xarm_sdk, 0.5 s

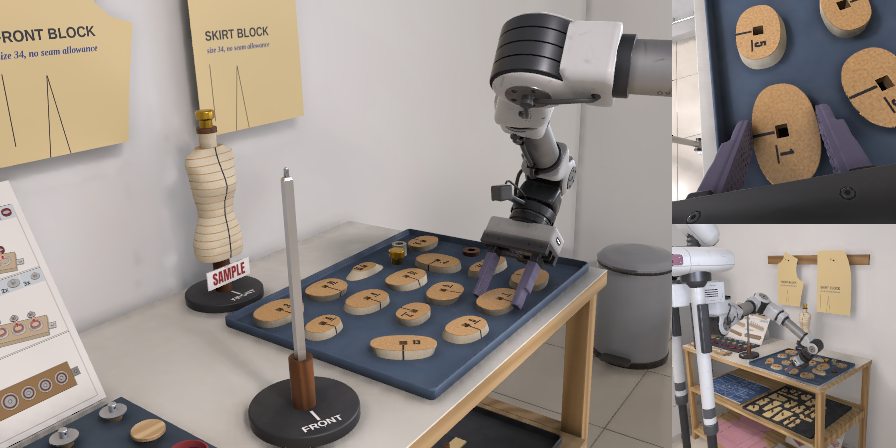R 690 60 781, -11 70 -71, 99 16 0, 54. Base. Camera 69 839 1213, 76 -58 -30, -62 -78 -5
arm.set_servo_cartesian([689.7, 59.6, 780.8, -179.9, -45.0, 99.1])
arm.set_gripper_position(418)
base.move(0.0, 0.0, 0.0)

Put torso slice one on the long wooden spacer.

arm.set_servo_cartesian([693.3, 66.5, 819.7, -180.0, -45.0, 98.9])
arm.set_gripper_position(386)
